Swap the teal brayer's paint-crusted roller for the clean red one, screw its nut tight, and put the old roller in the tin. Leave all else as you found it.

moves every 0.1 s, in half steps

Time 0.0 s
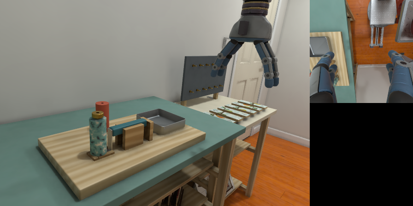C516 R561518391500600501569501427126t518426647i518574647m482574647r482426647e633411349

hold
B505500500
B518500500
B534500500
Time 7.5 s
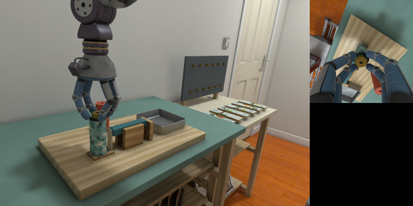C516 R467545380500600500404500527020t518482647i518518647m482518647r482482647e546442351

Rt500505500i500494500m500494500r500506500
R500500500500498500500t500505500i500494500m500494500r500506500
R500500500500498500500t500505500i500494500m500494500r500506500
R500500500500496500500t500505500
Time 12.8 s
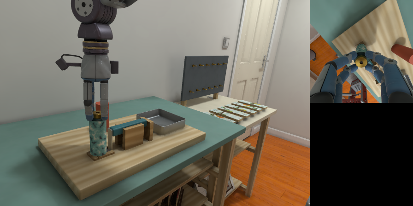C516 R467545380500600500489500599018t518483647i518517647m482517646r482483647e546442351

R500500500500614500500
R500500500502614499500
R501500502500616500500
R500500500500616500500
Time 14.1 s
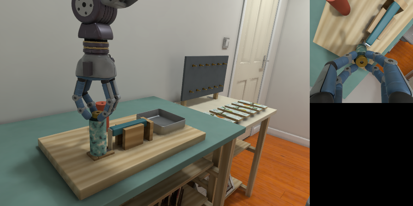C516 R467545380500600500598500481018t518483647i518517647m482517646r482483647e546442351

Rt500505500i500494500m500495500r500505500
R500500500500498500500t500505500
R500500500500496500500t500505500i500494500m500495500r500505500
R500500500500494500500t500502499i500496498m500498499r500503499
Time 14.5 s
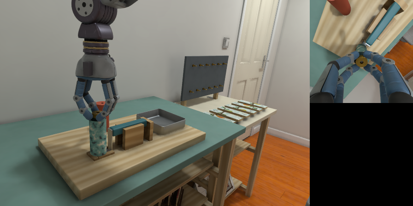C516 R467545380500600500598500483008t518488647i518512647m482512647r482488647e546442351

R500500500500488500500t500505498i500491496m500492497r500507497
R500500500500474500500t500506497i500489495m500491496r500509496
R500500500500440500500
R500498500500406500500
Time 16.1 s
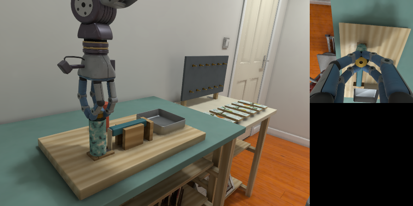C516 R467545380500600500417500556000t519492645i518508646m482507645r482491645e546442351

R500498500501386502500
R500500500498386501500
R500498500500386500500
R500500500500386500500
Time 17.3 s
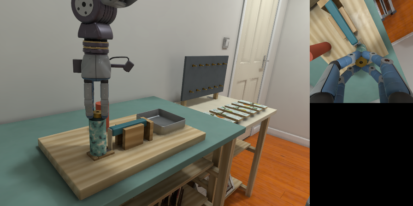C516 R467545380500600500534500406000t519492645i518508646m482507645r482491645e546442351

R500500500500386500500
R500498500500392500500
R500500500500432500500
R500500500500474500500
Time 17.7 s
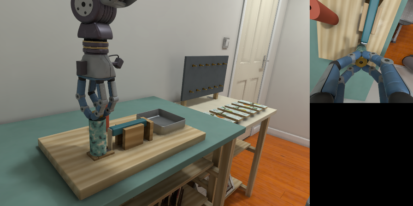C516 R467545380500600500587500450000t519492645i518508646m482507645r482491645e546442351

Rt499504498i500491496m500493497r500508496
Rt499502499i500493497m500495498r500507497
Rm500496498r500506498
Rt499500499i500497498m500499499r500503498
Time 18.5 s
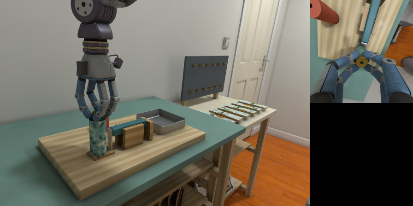C516 R467545380500600500586500449013t518485646i518514646m482514646r482485646e546442351

R500500500500526500500i500503500m500503501r500498500
R500500500500560500500
R500500500500594500500m500499500
R500500500500610500500i500499500
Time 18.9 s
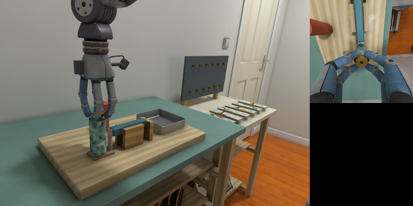C516 R467545380500600500559500419018t518483647i518517647m482517647r482484646e546442351

R500500500500614500500t500501500
R500500500500614500500
R500500500500614500500
R500500500499614498500
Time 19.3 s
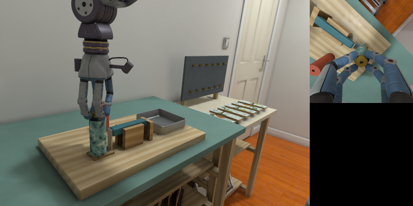C516 R467545380500600500480500402017t518484647i518516647m482516647r482483646e547442351

R500500500499616498500
R500500500500616500500
R500498500502614499500
R500500500500614500500
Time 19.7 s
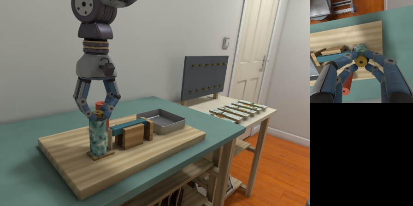C516 R467545380500600500414500450017t518484647i518516647m482516647r482483646e546442351

R500502500500614500500
R501500502500614500500
R500500500500614500500
R500500500500614500500
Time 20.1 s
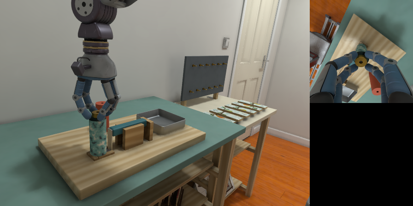C516 R467545380500600500405500530017t518484647i518516647m482516647r482483646e546442351

R500500500500614500500
R500500500499616498500
R500500500499616498500
R500500500502614499500
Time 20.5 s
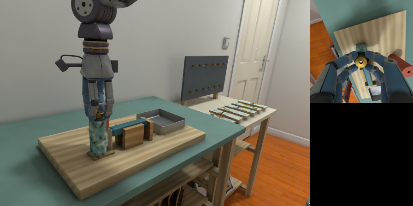C516 R467545380500600499459501591017t518484647i518516647m482516647r482483646e546442351

R500498500502614499500
R499500498500614500500
R500500500500614500500
R500500500500614500500
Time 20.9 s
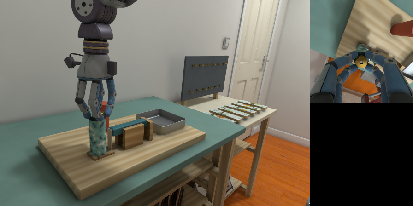C516 R467545380500600500540500592017t518484647i518516647m482516647r482483646e546442351

R500500500502614499500
R500500500501614498500
R500500500500614500500
R500500500500616500500
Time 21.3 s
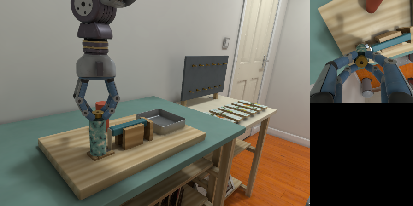C516 R467545380500600500595500532017t518484647i518516647m482516647r482483646e546442351

R500500500500608500500
R500500500500568500500
R500500500500526500500
hold
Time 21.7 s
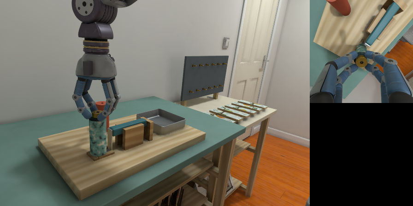C516 R467545380500600500598500481017t518484647i518516647m482516647r482483646e547442351

hold
R499500498500498500500t500502500i500498500m500497500r500501500
Rt500505500i500495500m500494500r500504500
R499500498500496500500
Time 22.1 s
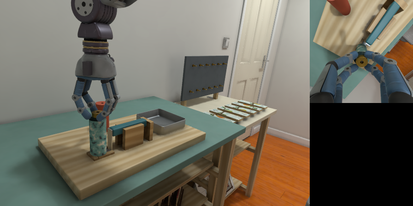C516 R467545380500600500598500481013t518486647i518515647m482514647r482485646e546442351

R500500500500494500500t500505500i500499500m500495500r500504500
R500500500500488500500r500504500
R500500500500474500500t500503499i500494498m500495498r500503499
R500500500500440500500t500505497i500488495m500490495r500507496
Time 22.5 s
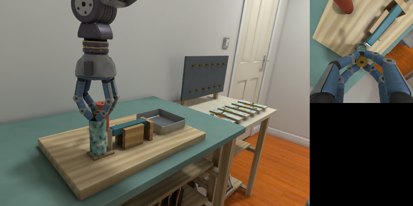C516 R467545380500600500600500492008t519490647i518514647m482510647r482489646e546442351

R500500500500406500500i500490496m500492496r500505497
R500498500500390500500i500492497m500493497r500505498
R500498500500386500500t499505498i500491497m500492497r500506498
R500498500498384501500i500490496m500491496r500507497
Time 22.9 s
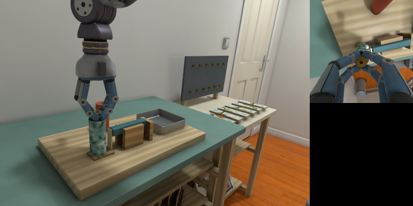C516 R467545380500600500579500561003t519491646i518510646m482507645r482491645e546442351

R500498500498384501500t499507497i500489495m500490495r500508496
R500498500499386502500
R499498498501386502500
R500498500500386500500r500508497
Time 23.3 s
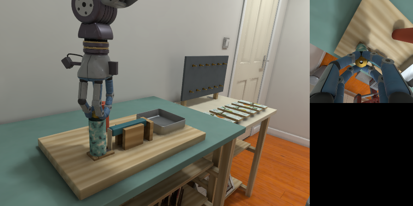C516 R467545380500600500507500600002t519491645i518509645m482506645r482492644e547442351

R500498500500386500500
R500498500498386501500
R499498498498384501500
R498498501500384500500
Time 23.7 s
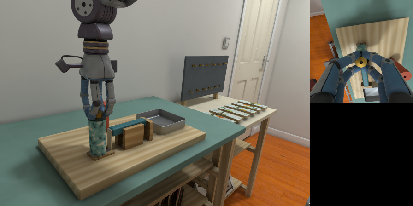C516 R467545380500600500431500572002t519491646i518509645m482506645r482491645e546442351

R500498500500386500500
R500498500500386500500
R500498500498384501500
R500498500498384501500
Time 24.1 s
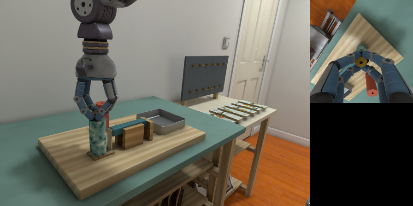C516 R467545380500600500400500497002t519491646i518509645m482506645r482491645e546442351

R500498500500386500500
R499498498501386502500
R500498500500386500500
R500498500500386500500
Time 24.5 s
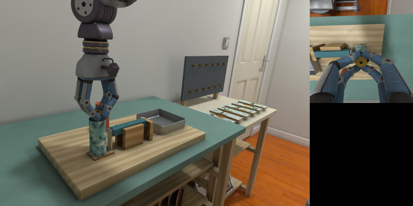C516 R467545380500600500435500424002t519491646i518509645m482506645r482491645e546442351

R500498500498384501500
R500498500498384501500
R500498500500386500500
R500498500500386500500
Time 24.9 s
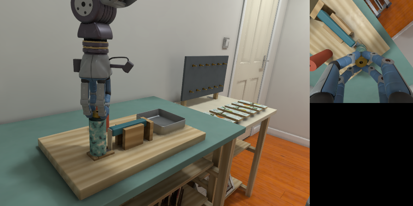C516 R467545380500600500513500401002t519491646i518509645m482506645r482491645e546442351

R500498500500386500500
R500498500501386502500
R500498500499392502500
R500498500498430501500
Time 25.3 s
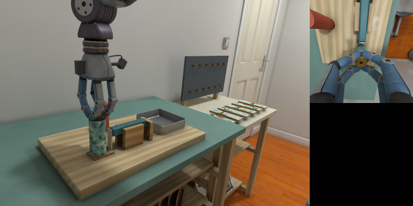C516 R467545380500600500581500442002t519491646i518509645m482506645r482491645e547442351

hold
Rt500505498i500492497m500493497r500506498
Rt500503499i500494498m500495498r500504499
hold
Rt499504498
R500498500r500505498
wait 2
Rt499503499i500494498m500496498r500503499
R500498500500502500500t499499500i500499499m500501499r500499500
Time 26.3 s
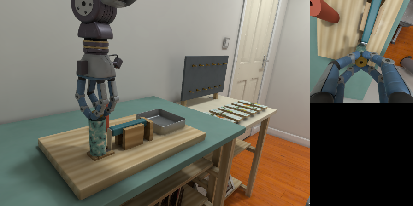C516 R467545380500600500587500451003t519491646i518510646m482507645r482491645e547442351

Rt499494501i500505501m500508501r500494501
R500498500500506500500t500493501i500506501m500509501r500493501
R500498500500512500500t500494501i500506501m500509502r500493502
R500500500500526500500t500497500i500505501m500505501r500496501
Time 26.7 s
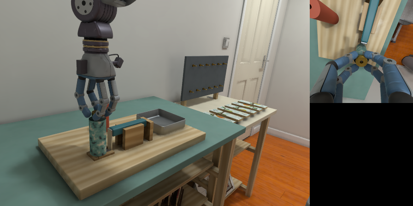C516 R467544380500600500585500447015t519484647i518515647m482515647r482485646e547442351

R500500500502560499500t500499500i500502500m500502500r500499500
R500500500502594499500
R500500500500610500500t500501500i500499500m500499500
R501502502500614500500
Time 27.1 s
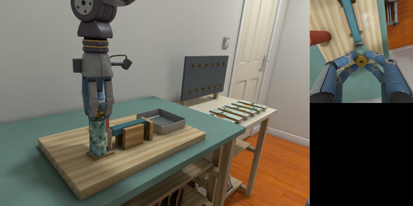C516 R467544380500600500541500409018t518483647i518517647m482517647r482484646e547442351

R500502500499614498500
R500500500499614498500
R500500500500614500500
R500500500500616500500
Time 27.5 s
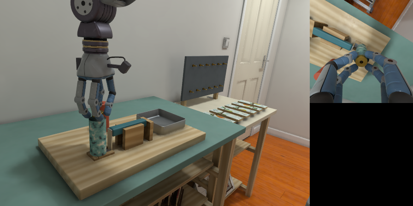C516 R467545380500600500460500408017t518484647i518516647m482516647r482484646e547442351

R500500500500616500500
R500500500500614500500
R500498500500614500500
R500500500500614500500
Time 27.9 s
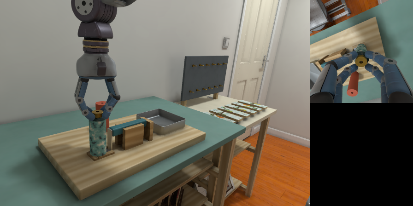C516 R467545380500600500405500469017t518484647i518516647m482516647r482484646e547442351

R500500500501614498500
R500500500499614498500
R500500500500614500500
R502500501500614500500
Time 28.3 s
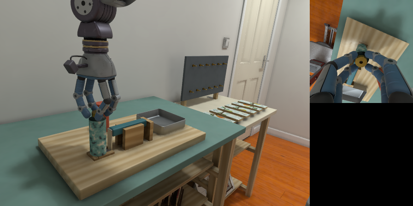C516 R467545380500600500413500549017t518484647i518516647m482516647r482484646e547442351

R500500500502614499500
R500500500502616499500
R499500498500616500500
R500500500500614500500
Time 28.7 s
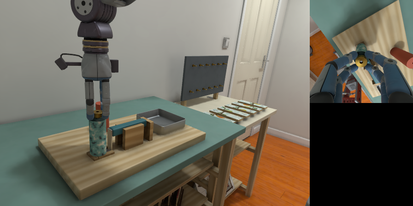C516 R467545380500600500479500598017t518484647i518516647m482516647r482484646e547442351

R500500500500614500500
R500500500500614500500
R500500500500614500500
R500500500502614499500
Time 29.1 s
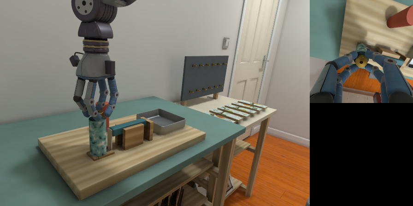C516 R467545380500600500558500582017t518484647i518516647m482516647r482484646e547442351

R500500500501614498500
R500500500500614500500
R500500500500616500500
R500500500500608500500
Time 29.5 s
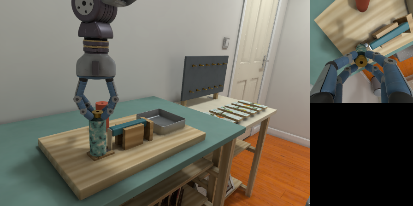C516 R467544380500600500599500511017t518484647i518516647m482516647r482484646e547442351

R500502500500568500500
R500500500500526500500
hold
hold
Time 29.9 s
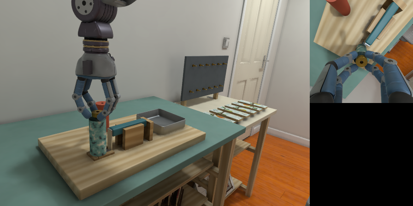C516 R467545380500600500598500481017t518484647i518516647m482516647r482484646e547442351

hold
hold
R500500500500498500500t500504500i500496500m500496500r500503500
Rt500505500i500494500m500494500r500505500
R500500500500496500500t500505500i500494500m500494500
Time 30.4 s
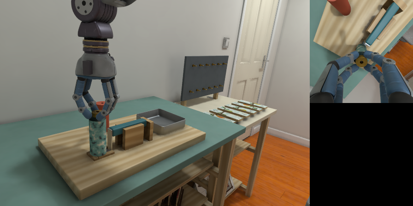C516 R467545380500600500598500482009t519488647i518513647m482513647r482487646e547442351

R500500500500494500500t500504500r500505500
R500500500500488500500t500502499i500495498m500495498r500503499
R500500500500474500500t500505497i500491495m500491495r500507496
R500500500500440500500t500508496i500487494m500487494r500511495
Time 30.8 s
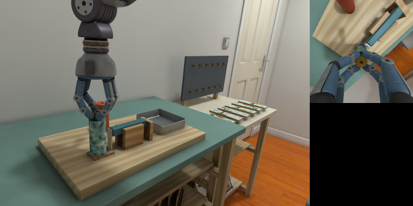C516 R467545380500600500600500497003t519491646i518509646m482509646r482490645e547442351

R500500500500406500500
R500498500500390500500
R500498500500386500500r500509496
R500498500498386501500
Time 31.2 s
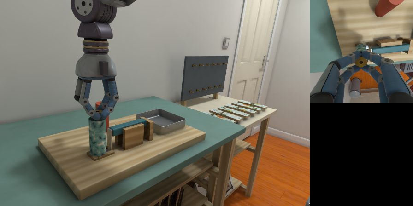C516 R467545380500600500572500570001t519492645i518508645m482507645r482491645e547442351

R500498500498386501500
R500498500501386502500
R499498498501384502500
R499498498500384500500
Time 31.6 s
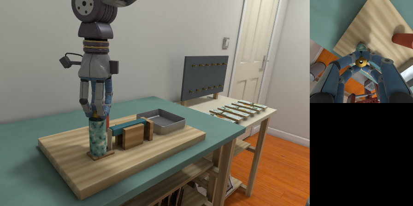C516 R467545380500600500496500600001t519492645i518508645m482507645r482491645e547442351

R500498500500386500500
R500498500498386501500
R500498500498386501500
R500498500500384500500
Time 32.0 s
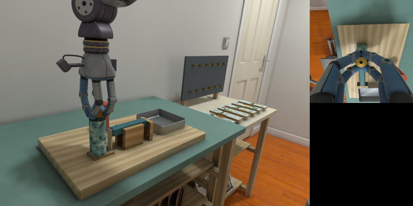C516 R467545380500600500424500565001t519492645i518508645m482507645r482491645e547442351

R500498500500384500500
R500498500500386500500
R500498500500386500500
R500498500500384500500
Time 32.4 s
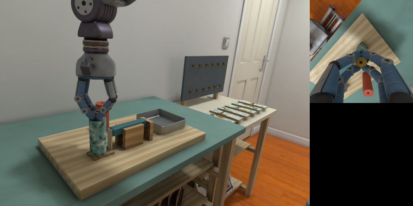C516 R467545380500600500401500486001t519492645i518508645m482507645r482491645e547442351

R500498500500384500500
R500498500500386500500
R500498500500386500500
R500498500498386501500
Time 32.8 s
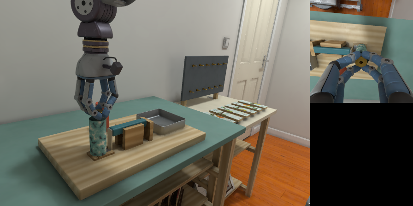C516 R467545380500600500444500417001t519492645i518508645m482507645r482491645e547442351

R500498500498386501500
R500498500500386500500
R500498500500384500500
R500498500500384500500
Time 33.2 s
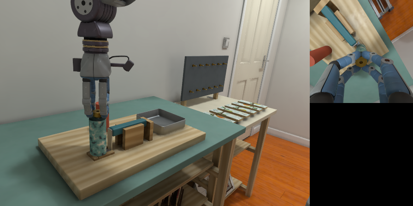C516 R467544380500600500524500403001t519492645i518508645m482507645r482491645e547442351

R500498500501386502500
R500498500501386502500
R500498500500392500500
R500498500500432500500
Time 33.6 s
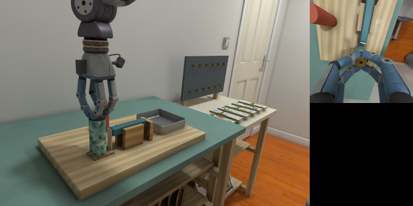C516 R467544380500600500585500448001t519492645i518508645m482507645r482491645e547442351

R500498500500474500500
hold
hold
hold
R500498500500502500500t499502498i500494497m500495497r500505498
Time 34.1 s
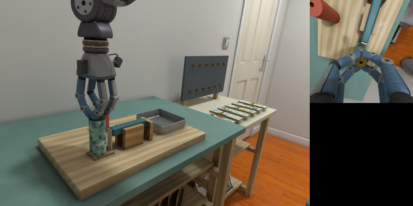C516 R467544380500600500588500452001t519492645i518508645m482507645r482491645e547442351

R500498500500504500500t499496500i500502500m500503500r500498500
R500498500500506500500t499493501i500508501m500509501r500493501
R500498500500512500500t500493501i500508501m500509501r500493501
R500500500500526500500t500494501i500508501m500508501r500493501
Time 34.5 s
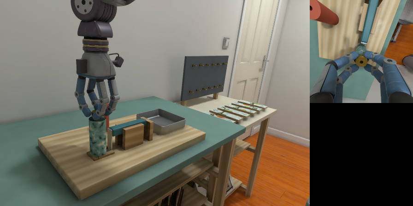C516 R467544380500600500584500445015t519484646i518515646m482515646r482485646e547442351

R500502500500560500500t500498501i500503501m500504501r500497501
R500502500500594500500m500501500
R500500500500610500500t500501500i500499500r500501500
R500500500500614500500m500499500
